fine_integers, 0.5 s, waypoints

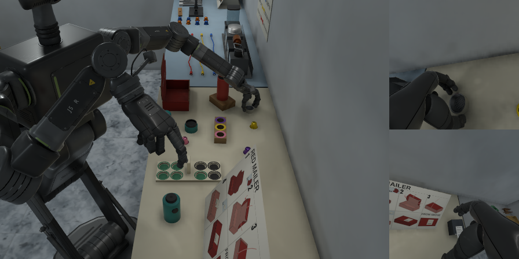R 496 -123 1257, 0 0 -100, 100 0 0, 96, tips 15 -12 123, 24 105 124, 6 106 125, -10 40 66, -22 39 59. L 325 740 825, 0 0 -100, -34 -94 0, 51, tips 15 -15 124, 24 -81 126, 6 -80 125, -10 -40 65, -21 -39 59. Base. Camera 890 -576 1778, -44 66 -61, 83 56 0
49591,-12253,125709,-22215,-22195,42,9600,1505,-1229,12299,2376,10539,12434,616,10630,12534,-976,4001,6607,-2162,3866,5939,32455,74001,82528,-30927,5433,-21,5076,1522,-1478,12443,2369,-8072,12558,586,-8034,12538,-981,-4044,6532,-2131,-3890,5895,0,0,0

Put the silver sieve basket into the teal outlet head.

49584,-12247,125716,-22219,-22196,43,9600,1492,-1200,12307,2312,10562,12425,593,10631,12533,-979,4010,6598,-2150,3864,5927,32541,73953,82480,-30970,5453,50,2301,1575,-2962,12312,2331,-7063,12475,585,-7034,12414,-980,-4043,6410,-2078,-3910,5726,-2,-5,1
